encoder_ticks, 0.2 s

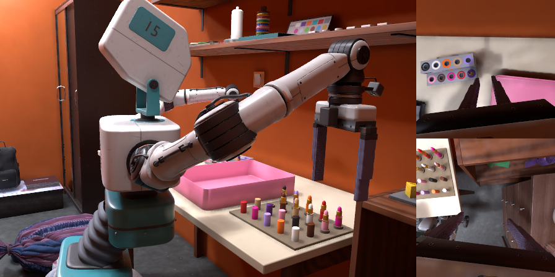R joints 155 64 -129 82 -68 115 -167, 389 -470 246, 0 0 -100, 0 -100 0, 128. L joints 127 55 -120 78 95 -82 43, 578 449 146, 31 15 -94, 42 -91 -1, 35. Torso joints 214. Base. Camera -87 -1075 463, 30 94 -17, 95 -30 2
3817,2775,577,2976,1277,3358,151,128,3498,2673,685,2930,3133,1118,2541,35,214,0,0,2048

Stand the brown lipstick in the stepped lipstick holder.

3817,2774,578,2976,1277,3359,150,128,3522,2636,680,2991,3152,1107,2628,35,214,0,0,2048
